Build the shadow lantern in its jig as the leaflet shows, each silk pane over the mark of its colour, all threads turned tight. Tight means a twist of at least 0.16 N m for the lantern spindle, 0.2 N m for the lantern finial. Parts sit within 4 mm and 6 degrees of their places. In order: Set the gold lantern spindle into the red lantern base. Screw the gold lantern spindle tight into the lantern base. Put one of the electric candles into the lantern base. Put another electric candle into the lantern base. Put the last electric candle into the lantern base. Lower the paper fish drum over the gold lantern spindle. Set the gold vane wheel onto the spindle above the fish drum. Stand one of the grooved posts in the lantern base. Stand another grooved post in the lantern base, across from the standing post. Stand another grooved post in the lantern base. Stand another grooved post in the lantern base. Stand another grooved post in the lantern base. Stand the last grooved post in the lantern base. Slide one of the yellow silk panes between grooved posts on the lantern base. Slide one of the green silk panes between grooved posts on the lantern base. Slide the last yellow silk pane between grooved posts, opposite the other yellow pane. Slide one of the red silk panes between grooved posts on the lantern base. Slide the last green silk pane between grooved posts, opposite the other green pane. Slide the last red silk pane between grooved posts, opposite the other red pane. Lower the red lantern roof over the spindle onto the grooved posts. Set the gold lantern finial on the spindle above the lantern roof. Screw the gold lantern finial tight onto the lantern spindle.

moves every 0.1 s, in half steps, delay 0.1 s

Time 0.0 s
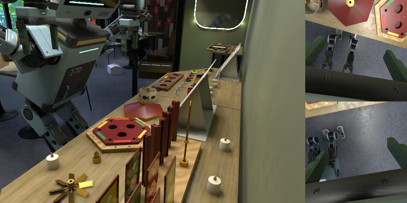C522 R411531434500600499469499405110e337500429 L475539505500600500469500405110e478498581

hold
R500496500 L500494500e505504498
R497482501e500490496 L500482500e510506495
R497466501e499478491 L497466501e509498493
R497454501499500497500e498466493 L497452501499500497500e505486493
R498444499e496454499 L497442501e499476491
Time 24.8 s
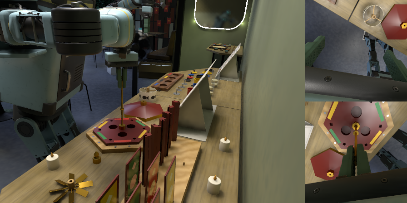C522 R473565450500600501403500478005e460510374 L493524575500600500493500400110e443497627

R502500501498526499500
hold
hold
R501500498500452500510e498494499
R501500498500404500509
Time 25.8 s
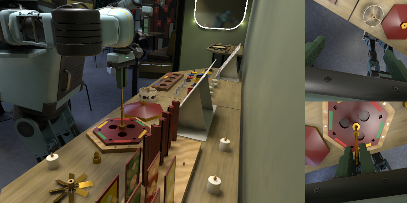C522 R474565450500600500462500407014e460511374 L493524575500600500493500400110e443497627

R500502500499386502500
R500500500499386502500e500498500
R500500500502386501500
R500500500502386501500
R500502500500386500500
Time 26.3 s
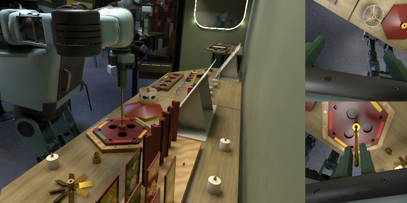C522 R474565450500600500562500422014e460511374 L493524575500600500493500400110e443497627

R502498501500386500500e503496503
R500500500500386500500
R500500500500386500500
R500500500500386500500
R500500500500386500500e500498500
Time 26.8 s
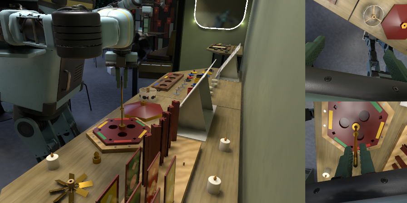C522 R474565450500600500599500516014e460512374 L493524575500600500493500400110e443497627

R500500500499388502500
R500500500499388502500
R500500500500386500500
R500500500502386501500e498498499
R500500500502386501500
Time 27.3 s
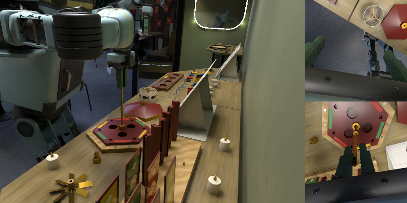C522 R474565450500600500535500594014e461512375 L493524575500600500493500400110e443497627

R500500500500386500500
R500500500500386500500
R500500500500386500500e500498500
R500500500500388500500
R500500500500386500500
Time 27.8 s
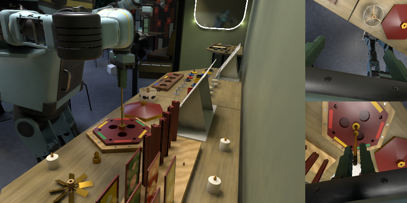C522 R474565450500600500428500570014e461512375 L493524575500600500493500400110e443497627

R500500500502394501500
R500500500502432501500
hold
R500500500
hold
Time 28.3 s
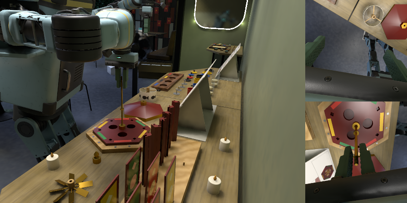C522 R474565450500600501403500526014e460513374 L493524575500600500493500400110e443497627

hold
hold
hold
R499500502
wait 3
R500500500498546499486e502492501
R500500500498592499500
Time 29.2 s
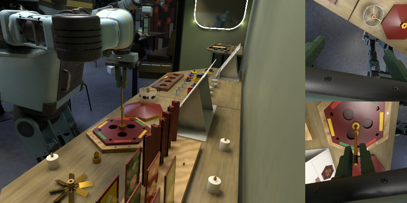C522 R474565450500600500408500538014e461513375 L493524575500600500493500400110e443497627

R500500500500612500500
R498502499500614500500
R498500499500614500500e500496500
R497500501500612500500
R499502502498612499500
